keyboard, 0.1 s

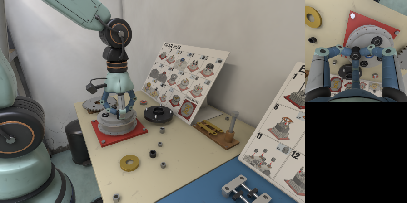R -104 270 472, -1 100 -1, -30 1 95, 21, tips 0 -20 132, 16 8 132, -16 8 132. Base. Camera 345, 0 42 91, 100 -1 0

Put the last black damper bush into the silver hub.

> f1 x15
